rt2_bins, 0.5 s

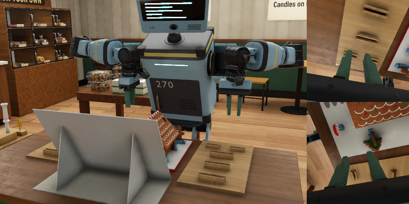R 442 -93 182, -2 -2 -100, 100 2 -2, 36. L 475 348 192, 0 0 -100, 2 -100 0, 24. Base. Camera 1628 480 515, -90 -35 -24, -36 93 -1

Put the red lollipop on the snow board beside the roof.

0 93 165 92 121 134 130 172 128 128 128 128 128 128 200 128 128 128
